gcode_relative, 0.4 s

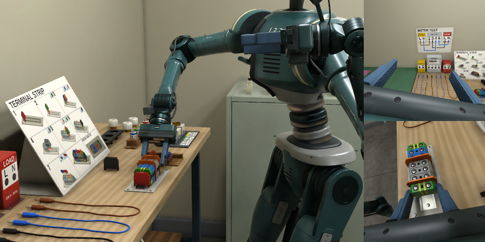R 424 -135 40, 34 61 -72, 88 -48 0, 49. L 370 465 458, 91 -41 -7, -41 -87 -26, 110. Base. Camera 841 1571 602, -28 -93 -24, -96 29 -2

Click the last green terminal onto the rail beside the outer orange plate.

T1 G91 G1 X0.3 Y0.3 Z-10.0 A-0.6 B0.4 C0.0 S38.9
